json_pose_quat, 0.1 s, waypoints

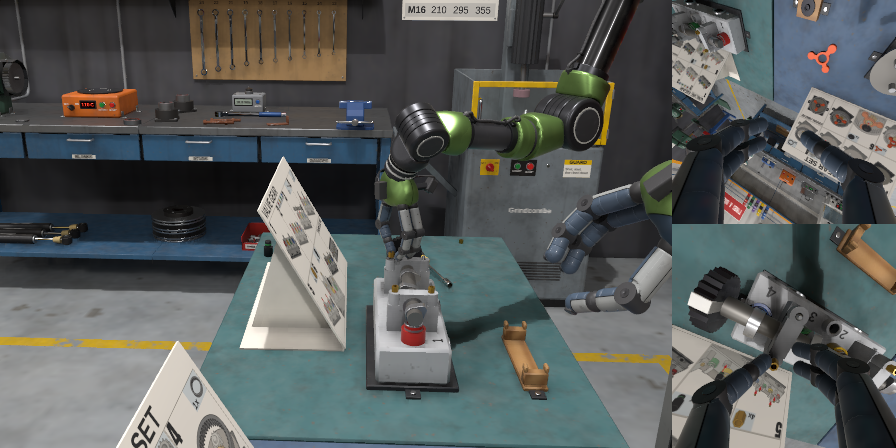R 534 -7 163, -5 8 -100, -57 82 10, 22, tips 0 -22 146, 12 17 147, -12 17 146. L 409 572 358, 62 -33 -72, -1 91 -42, 36, tips 0 27 145, 12 -26 146, -12 -26 146. Base. Camera 601 1117 585, 4 -95 -32, -100 -5 1
{"right": {"position": [0.534, -0.007, 0.163], "rotation": [0.011, 0.297, -0.954, -0.046], "gripper": 0.022, "thumb": [0.000, -0.022, 0.146], "index": [0.012, 0.017, 0.147], "middle": [-0.012, 0.017, 0.146]}, "left": {"position": [0.409, 0.572, 0.358], "rotation": [0.318, -0.073, 0.924, -0.202], "gripper": 0.036, "thumb": [0.000, 0.027, 0.145], "index": [0.012, -0.026, 0.146], "middle": [-0.012, -0.026, 0.146]}, "base": [0.000, 0.000, 0.000]}

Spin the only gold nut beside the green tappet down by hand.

{"right": {"position": [0.535, -0.017, 0.164], "rotation": [0.015, 0.371, -0.927, -0.041], "gripper": 0.016, "thumb": [0.000, -0.015, 0.144]}, "left": {"position": [0.409, 0.573, 0.357], "rotation": [0.316, -0.072, 0.924, -0.203], "gripper": 0.035, "thumb": [0.000, 0.026, 0.144], "index": [0.012, -0.026, 0.147]}, "base": [0.000, 0.000, 0.001]}
